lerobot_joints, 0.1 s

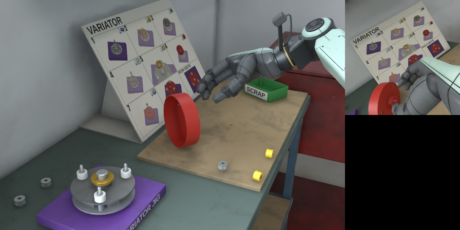R joints 57 21 74 55 -78 2, 571 -343 922, 43 72 -54, 78 -60 -17, 45, tips 19 24 148, 30 88 150, 9 88 150, -13 49 79. Torso joints 706. Camera 238 451 1278, 44 -79 -43, -88 -48 0
{"j1.pos": 56.9, "j2.pos": 21.2, "j3.pos": 74.5, "j4.pos": 55.1, "j5.pos": -77.7, "j6.pos": 2.1, "grip.pos": 39, "thumb_x.pos": 19.0, "thumb_y.pos": 24.4, "thumb_z.pos": 148.3, "index_x.pos": 30.4, "index_y.pos": 88.4, "index_z.pos": 149.6, "middle_x.pos": 8.7, "middle_y.pos": 87.9, "middle_z.pos": 149.7, "ring_x.pos": -13.4, "ring_y.pos": 48.5, "ring_z.pos": 79.4, "t1.pos": 706.2}

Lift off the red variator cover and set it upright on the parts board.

{"j1.pos": 58.3, "j2.pos": 21.6, "j3.pos": 67.1, "j4.pos": 62.1, "j5.pos": -75.3, "j6.pos": 0.8, "grip.pos": 39, "thumb_x.pos": 19.1, "thumb_y.pos": 24.1, "thumb_z.pos": 148.3, "index_x.pos": 30.4, "index_y.pos": 87.8, "index_z.pos": 149.4, "middle_x.pos": 8.6, "middle_y.pos": 87.9, "middle_z.pos": 149.6, "ring_x.pos": -13.4, "ring_y.pos": 48.5, "ring_z.pos": 79.5, "t1.pos": 706.2}
